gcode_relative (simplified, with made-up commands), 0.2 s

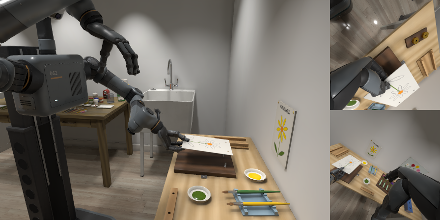R 487 -168 440, 0 0 -100, 100 0 0, 96, tips 17 -13 122, 29 106 123, 6 107 125, -18 107 121. L 647 106 95, 98 15 -11, 12 -7 99, 0, tips 17 -38 123, 24 -51 124, 6 -50 122, -13 -49 120. Base. Camera 811 -711 487, -29 92 -28, 95 30 -2

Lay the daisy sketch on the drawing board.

T1 G91 G1 X0.2 Y0.4 Z-0.1
T2 G91 G1 X-4.4 Y-11.4 Z-13.3 A-0.2 B3.1 C0.2 S0.0
